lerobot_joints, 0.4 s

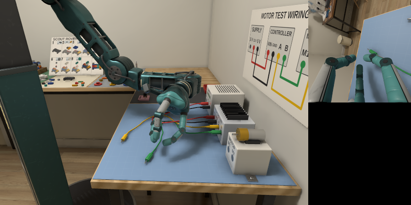R joints 59 30 59 -91 -106 -89, 104 -457 69, -76 -21 -62, 60 16 -78, 22, tips 0 -19 152, 17 10 153, -17 10 152. Torso joints 641. Base. Camera -211 -781 364, 63 68 -39, 72 -69 -3
{"j1.pos": 58.7, "j2.pos": 30.4, "j3.pos": 58.6, "j4.pos": -91.5, "j5.pos": -106.0, "j6.pos": -89.1, "grip.pos": 15, "thumb_x.pos": 0.0, "thumb_y.pos": -19.4, "thumb_z.pos": 152.0, "index_x.pos": 17.1, "index_y.pos": 9.9, "index_z.pos": 152.5, "middle_x.pos": -16.8, "middle_y.pos": 9.7, "middle_z.pos": 152.1, "t1.pos": 640.9, "forward.pos": 0.0, "left.pos": 0.0, "turn_left.pos": 0.0}

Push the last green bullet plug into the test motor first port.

{"j1.pos": 58.4, "j2.pos": 19.9, "j3.pos": 67.7, "j4.pos": -91.6, "j5.pos": -98.8, "j6.pos": -87.9, "grip.pos": 15, "thumb_x.pos": 0.0, "thumb_y.pos": -19.1, "thumb_z.pos": 152.0, "index_x.pos": 17.2, "index_y.pos": 10.0, "index_z.pos": 152.4, "middle_x.pos": -17.1, "middle_y.pos": 9.4, "middle_z.pos": 152.0, "t1.pos": 641.0, "forward.pos": 0.0, "left.pos": 0.0, "turn_left.pos": 0.0}
